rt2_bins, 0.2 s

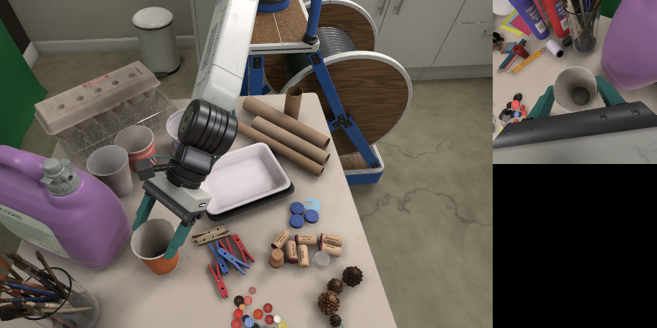R 560 903 111, 49 51 -71, 72 -70 0, 76. Camera 424 1192 666, -6 -63 -78, -100 9 1

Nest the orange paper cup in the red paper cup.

0 128 128 140 128 128 128 82
